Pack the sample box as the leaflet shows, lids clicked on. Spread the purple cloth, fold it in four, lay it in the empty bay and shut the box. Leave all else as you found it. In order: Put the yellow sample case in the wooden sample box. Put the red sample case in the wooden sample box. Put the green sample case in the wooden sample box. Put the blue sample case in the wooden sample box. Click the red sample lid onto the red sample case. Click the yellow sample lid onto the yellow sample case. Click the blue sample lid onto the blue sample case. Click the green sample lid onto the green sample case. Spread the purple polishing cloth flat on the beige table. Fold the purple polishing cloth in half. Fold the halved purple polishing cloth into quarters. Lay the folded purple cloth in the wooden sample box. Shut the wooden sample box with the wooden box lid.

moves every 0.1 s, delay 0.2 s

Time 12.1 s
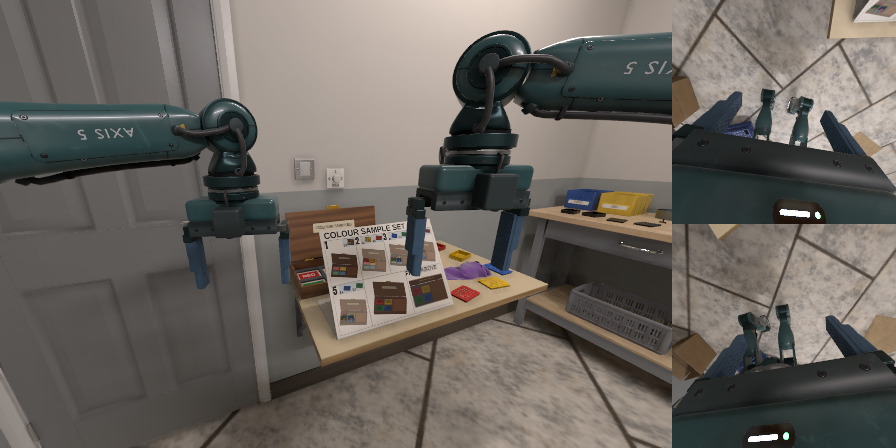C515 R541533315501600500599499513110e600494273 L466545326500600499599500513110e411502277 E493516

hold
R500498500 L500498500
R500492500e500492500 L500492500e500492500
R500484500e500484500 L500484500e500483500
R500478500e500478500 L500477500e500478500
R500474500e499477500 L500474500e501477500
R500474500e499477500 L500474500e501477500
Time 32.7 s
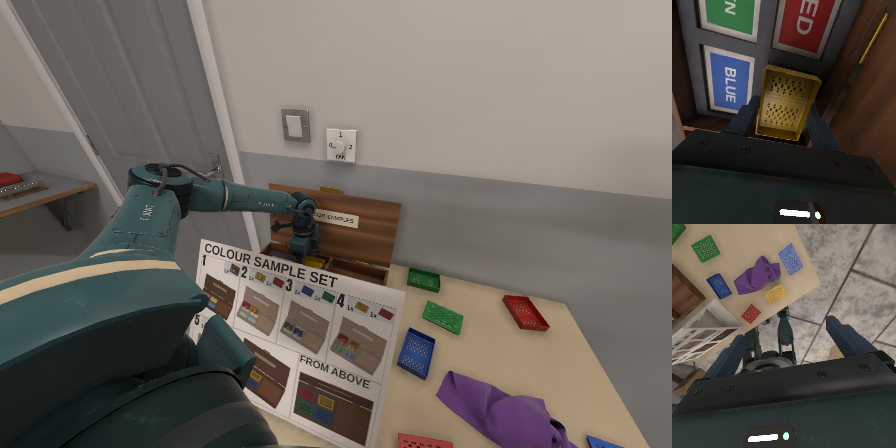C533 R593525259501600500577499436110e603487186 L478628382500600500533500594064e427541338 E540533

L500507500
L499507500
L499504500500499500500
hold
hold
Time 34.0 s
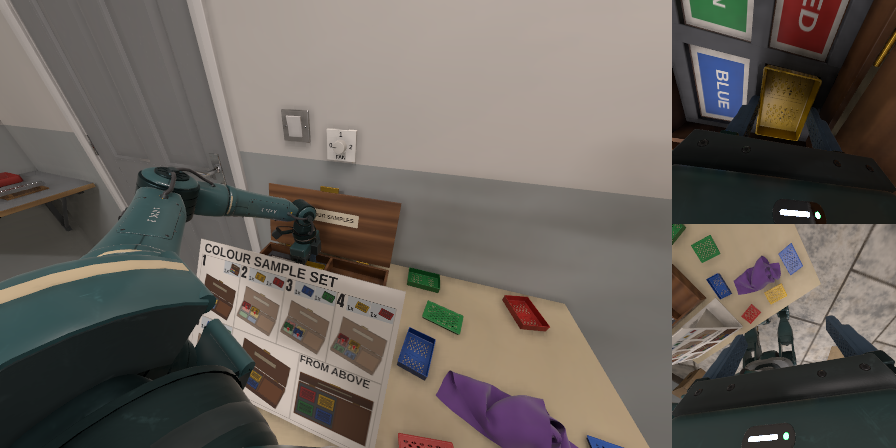C533 R593525259501600500577499436110e602487186 L478632382500600500533500594070e427542338 E540533

hold
hold
L500490500500500500507
L499479500
L499472500
L500472499
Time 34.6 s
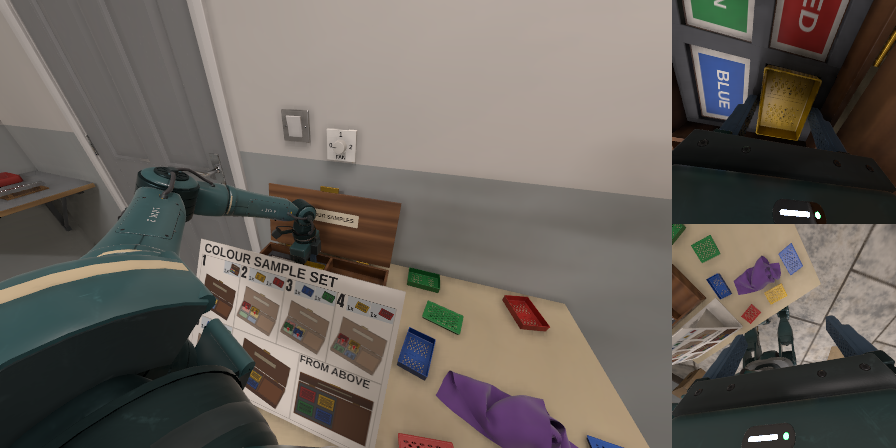C533 R593525259501600500577499436110e602487186 L478629382500600500533500594078e426541338 E540533

L506472495500503500500
L514474491500508500500
L527482484500517501500
L538491477500523501500
L544495473500526500500e523491510
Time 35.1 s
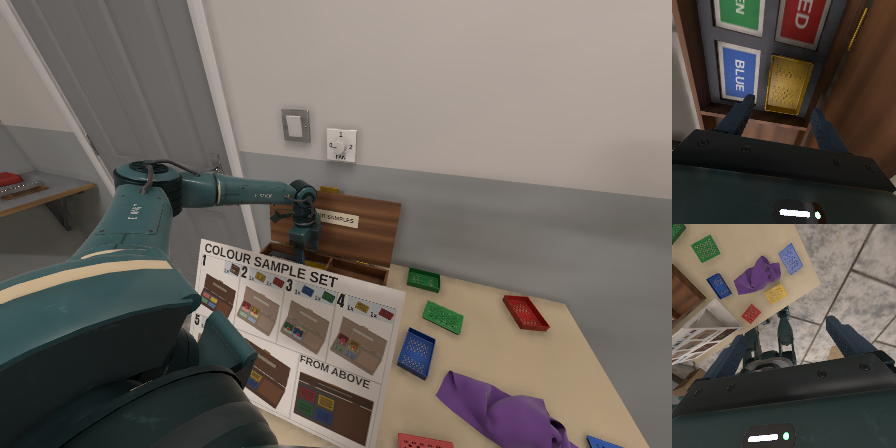C533 R593525259501600500577499436110e603487187 L482615380500600500540500591078e425538337 E540533

L541496474500525500500e524493510
L526497484500515500500e515497506
L509500494499505500500e505500502
Le501498500
hold
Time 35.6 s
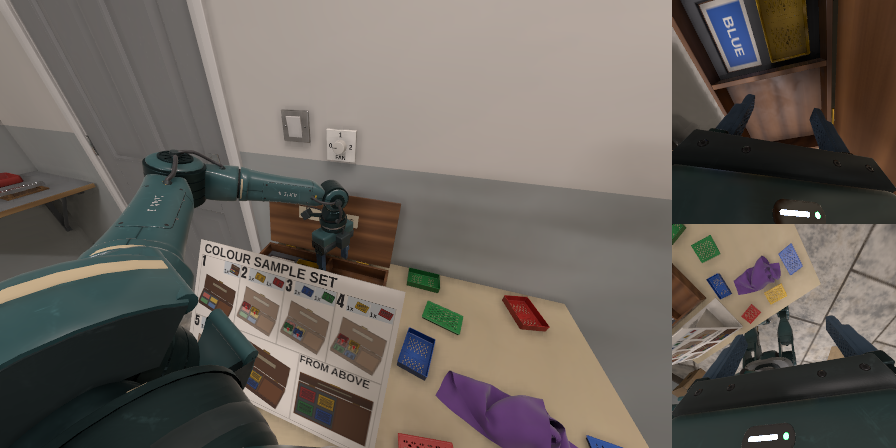C533 R593526259501600500577499436110e602487187 L500612369500600500571500571078e433536341 E540533

L500499500
B500499499
B501495493
B503488482
B506480470
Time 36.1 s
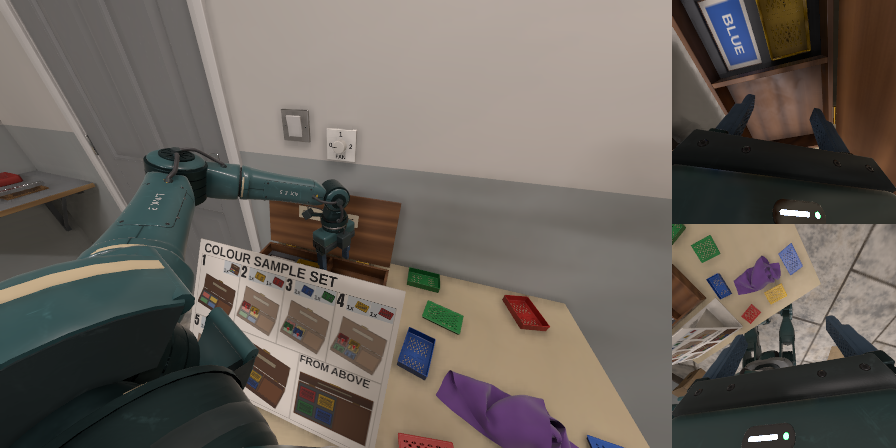C533 R593525259501600500577499436110e603487186 L500612369500600500571500571078e435535341 E540533

B507473461
B507469456
B507469456
B507472459
B506478467
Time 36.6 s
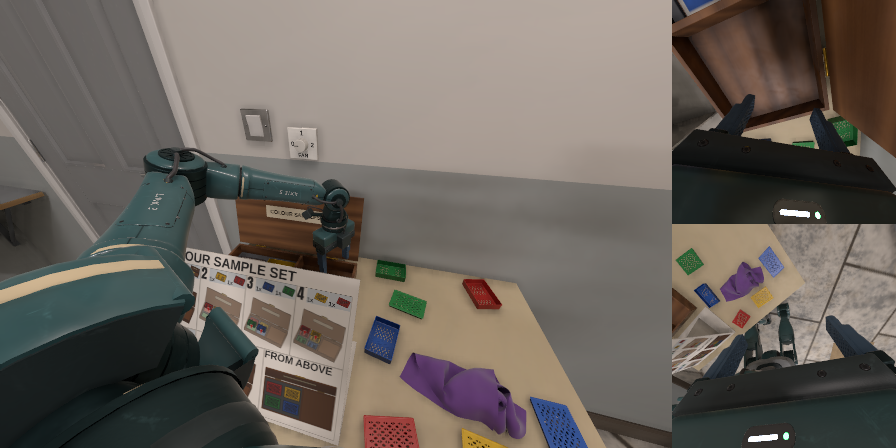C533 R593525259501600500577499436110e603487184 L500612369500600500571500571078e437535341 E540533

B504486478
B502494490
B502495492
B505489483
B510480470
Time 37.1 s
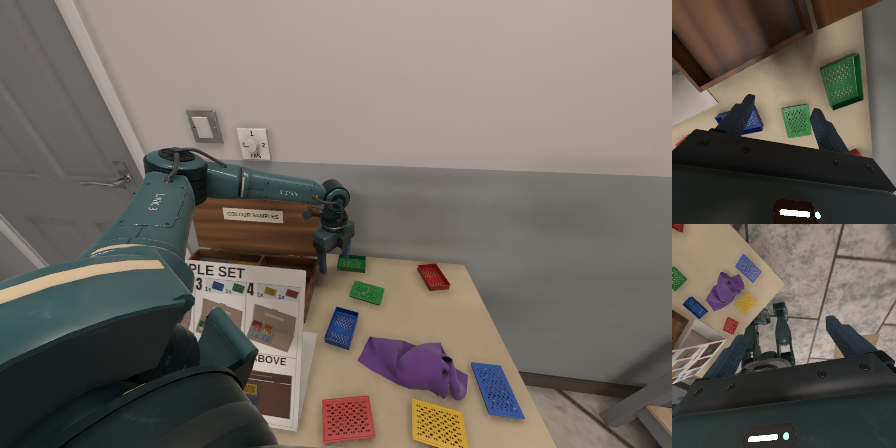C533 R593525259501600500577499436110e603487186 L500612369500600500571500571078e434535341 E540533

B513472459
B515469455
B514470455
B513473460
B510479469
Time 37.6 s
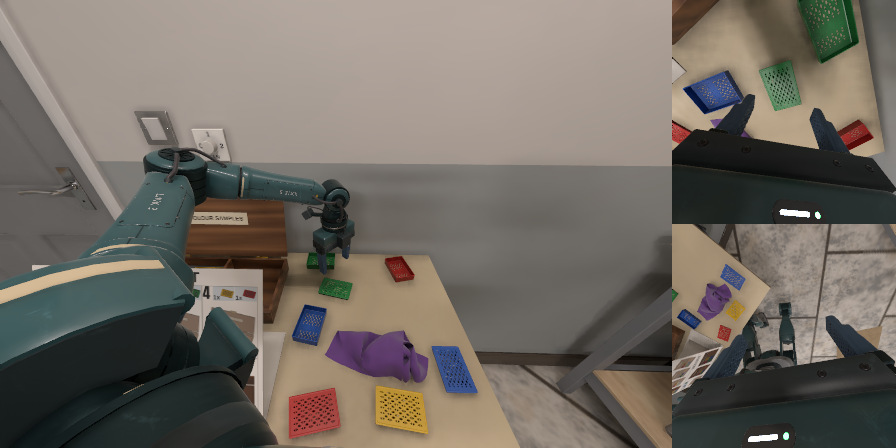C533 R593525259501600500577499436110e603487184 L500612369500600500571500571078e437535341 E540533

B506488481
hold
hold
hold
hold
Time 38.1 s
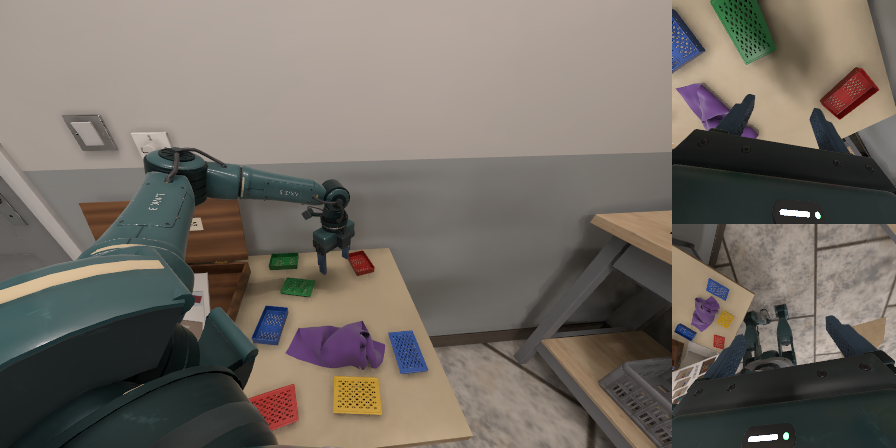C533 R593525259501600500577500436110e602487187 L500612369500600500571501571078e433535341 E540533

hold
hold
hold
L509503510500505500500
L520507521500511500500
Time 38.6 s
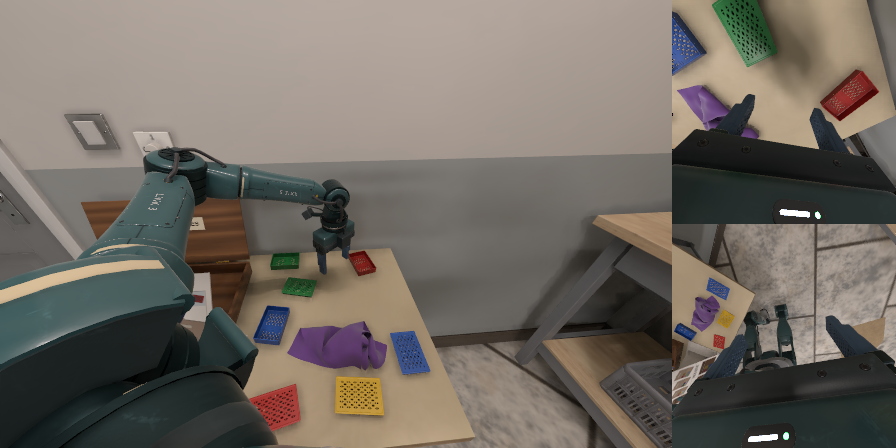C533 R593525259501600500577499436110e603487186 L500612369500600500571500571078e434535341 E540533

L529511530500516500500
L534513536500520500500
L537513539501521500500
L537513539501521500500
L531511534501518500500
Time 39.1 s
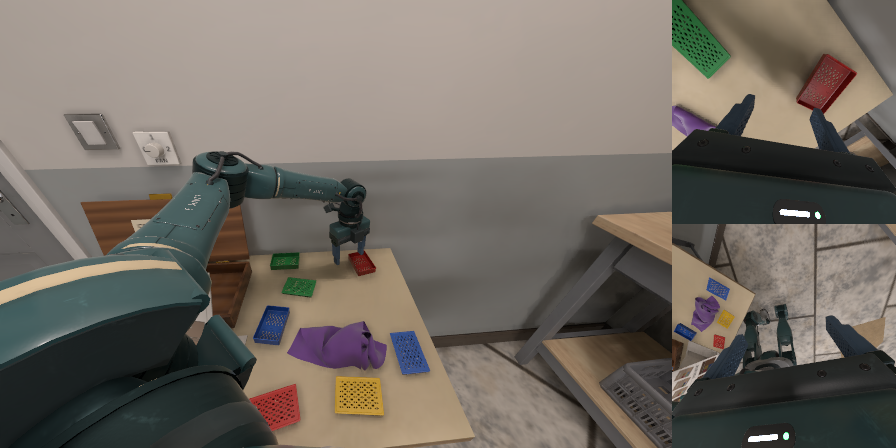C533 R593525259501600500577499436110e602487186 L515618385500600499588501547078e455539346 E540533

L524509526501514499500
L513505515501508499500
L504503505
L500501501
L500501500
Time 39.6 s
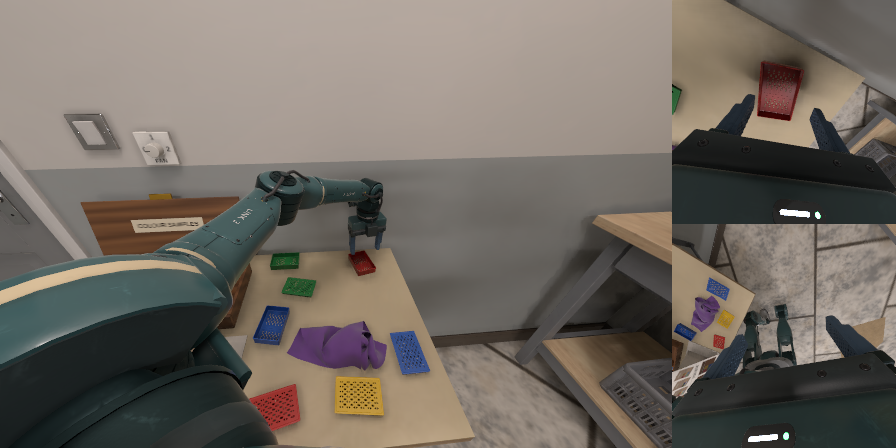C533 R593525259501600500577499436110e602487186 L525622396500600499596500527078e474546345 E540533

L500501501
hold
L500500500
hold
L499501500
L496510497500498500500
